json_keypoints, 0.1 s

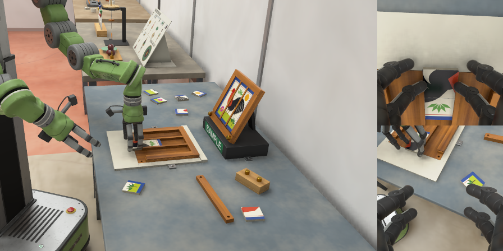R 499 -344 945, 40 58 -71, 82 -57 0, 70, tips 18 -43 146, 18 43 145, -18 43 146, -18 -43 145. L 549 -95 830, 1 0 -100, -51 86 0, 70, tips 18 43 145, 18 -43 145, -18 -27 148, -18 29 147. Base. Camera 994 -1252 1510, -19 88 -44, 97 24 7
{"right": {"points": [451.3, -414.2, 1030.2, 462.3, -318.8, 945.3, 536.1, -369.9, 945.0], "thumb": [18.4, -42.8, 145.5], "index": [18.4, 42.9, 145.4], "middle": [-18.4, 42.7, 145.5], "ring": [-18.4, -42.6, 145.5]}, "left": {"points": [548.1, -95.5, 950.0, 526.1, -56.6, 829.9, 572.1, -134.0, 830.1], "thumb": [18.4, 43.2, 145.4], "index": [18.4, -42.9, 145.4], "middle": [-18.4, -27.1, 147.5], "ring": [-18.4, 28.6, 147.4]}, "base": [0.0, 0.0, 0.000]}

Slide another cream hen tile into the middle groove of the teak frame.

{"right": {"points": [451.7, -414.2, 1030.2, 462.8, -318.9, 945.3, 536.4, -369.9, 944.9], "thumb": [18.4, -43.4, 145.3], "middle": [-18.4, 42.5, 145.4], "ring": [-18.4, -42.4, 145.4]}, "left": {"points": [548.5, -93.5, 948.1, 525.5, -55.0, 828.1, 571.3, -132.2, 828.1], "thumb": [18.4, 42.7, 145.2], "index": [18.4, -42.7, 145.5], "middle": [-18.4, -29.1, 146.5], "ring": [-18.4, 28.6, 146.4]}, "base": [0.2, -0.1, 0.000]}
